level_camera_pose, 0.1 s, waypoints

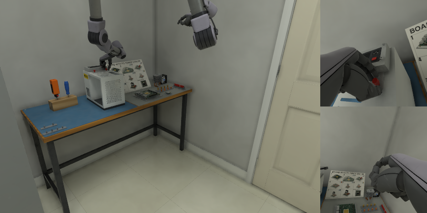R 143 22 1377, -52 79 33, -17 -47 87, 0, tips 33 78 95, 26 110 121, 5 40 64, -11 38 58, -27 36 55. L -429 329 1588, -10 99 14, 92 15 -37, 19, tips 15 -30 125, 22 -64 125, 5 -64 125, -11 -40 66, -27 -38 59. Base. Camera 1353, 0 38 92, 100 -1 0
R536506594448579533483453587000t500500500i500500500m500500500r500500500l500500500 L393582647490599514592515463019t500500500i500500500m500500500r500500500l500500500 B500500500

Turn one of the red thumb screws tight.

R536506594448579532483454587000l500499501 L393582647489598513594506534020t500501500m500499499r500500499l500500499
